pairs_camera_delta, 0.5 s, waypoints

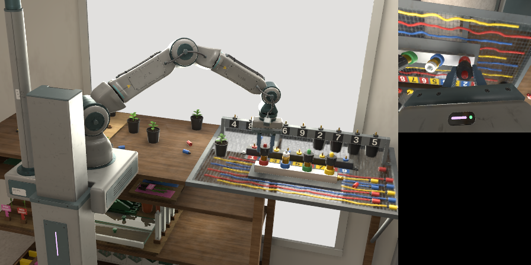R 249 62 1999, -3 92 39, -100 -6 5, 36. Base. Camera 962, 3 -92 -40

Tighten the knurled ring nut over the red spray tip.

position x=-1 y=+0 z=+1 rotation rx=-0.2 ry=-0.3 rz=-0.2 grip=+15 | base forward=+0 left=+0 turn_left=+0.0
